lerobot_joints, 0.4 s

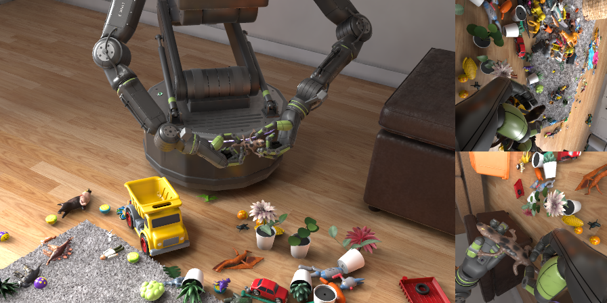R joints 24 27 -64 62 141 -43 18, 389 -2 298, -26 95 18, 59 30 -75, 2, tips 18 33 107, 19 56 108, 6 45 63, -10 42 56, -22 41 51. L joints 29 38 -68 90 58 -15 126, 467 26 349, 23 -97 -3, -51 -15 85, 26, tips 15 -26 125, 23 -67 126, 6 -67 126, -10 -40 66, -22 -39 59. Torso joints 8. Camera 1688 -386 1119, -82 21 -53, 23 97 3
{"right_j1.pos": 24.3, "right_j2.pos": 27.1, "right_j3.pos": -63.6, "right_j4.pos": 62.0, "right_j5.pos": 140.7, "right_j6.pos": -43.2, "right_j7.pos": 18.4, "right_grip.pos": 2, "right_thumb_x.pos": 17.9, "right_thumb_y.pos": 33.4, "right_thumb_z.pos": 106.8, "right_index_x.pos": 18.5, "right_index_y.pos": 56.1, "right_index_z.pos": 108.1, "right_middle_x.pos": 6.4, "right_middle_y.pos": 44.7, "right_middle_z.pos": 63.0, "right_ring_x.pos": -10.2, "right_ring_y.pos": 41.9, "right_ring_z.pos": 56.1, "right_little_x.pos": -21.6, "right_little_y.pos": 41.1, "right_little_z.pos": 51.2, "left_j1.pos": 29.3, "left_j2.pos": 38.2, "left_j3.pos": -68.3, "left_j4.pos": 90.4, "left_j5.pos": 57.6, "left_j6.pos": -14.6, "left_j7.pos": 125.7, "left_grip.pos": 27, "left_thumb_x.pos": 15.4, "left_thumb_y.pos": -26.1, "left_thumb_z.pos": 124.5, "left_index_x.pos": 23.3, "left_index_y.pos": -67.4, "left_index_z.pos": 125.8, "left_middle_x.pos": 6.3, "left_middle_y.pos": -67.1, "left_middle_z.pos": 125.6, "left_ring_x.pos": -9.9, "left_ring_y.pos": -40.4, "left_ring_z.pos": 65.8, "left_little_x.pos": -21.5, "left_little_y.pos": -39.0, "left_little_z.pos": 59.1, "t1.pos": 7.9}

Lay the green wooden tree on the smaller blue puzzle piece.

{"right_j1.pos": 24.3, "right_j2.pos": 27.1, "right_j3.pos": -63.6, "right_j4.pos": 61.9, "right_j5.pos": 140.7, "right_j6.pos": -43.2, "right_j7.pos": 18.4, "right_grip.pos": 0, "right_thumb_x.pos": 17.7, "right_thumb_y.pos": 38.1, "right_thumb_z.pos": 104.2, "right_index_x.pos": 19.5, "right_index_y.pos": 50.8, "right_index_z.pos": 105.6, "right_middle_x.pos": 6.4, "right_middle_y.pos": 44.7, "right_middle_z.pos": 62.9, "right_ring_x.pos": -10.4, "right_ring_y.pos": 42.1, "right_ring_z.pos": 55.7, "right_little_x.pos": -20.9, "right_little_y.pos": 40.2, "right_little_z.pos": 52.0, "left_j1.pos": 29.3, "left_j2.pos": 38.1, "left_j3.pos": -68.3, "left_j4.pos": 90.3, "left_j5.pos": 57.5, "left_j6.pos": -14.3, "left_j7.pos": 125.9, "left_grip.pos": 14, "left_thumb_x.pos": 15.4, "left_thumb_y.pos": -32.1, "left_thumb_z.pos": 124.5, "left_index_x.pos": 23.3, "left_index_y.pos": -60.4, "left_index_z.pos": 125.8, "left_middle_x.pos": 6.3, "left_middle_y.pos": -61.1, "left_middle_z.pos": 125.6, "left_ring_x.pos": -9.9, "left_ring_y.pos": -40.5, "left_ring_z.pos": 65.9, "left_little_x.pos": -21.5, "left_little_y.pos": -39.1, "left_little_z.pos": 58.7, "t1.pos": 7.9}
